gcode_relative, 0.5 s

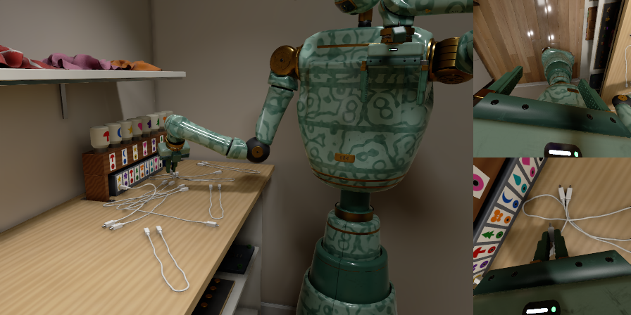R 214 -645 55, -26 -44 -86, -87 49 1, 11. L 295 141 359, 0 0 -100, 0 -100 0, 110. Base. Camera 1195 317 412, -81 -54 -22, -56 83 0

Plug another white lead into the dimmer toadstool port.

T1 G91 G1 X57.2 Y-16.8 Z-3.3 A0.3 B-0.2 C20.8 S0.0
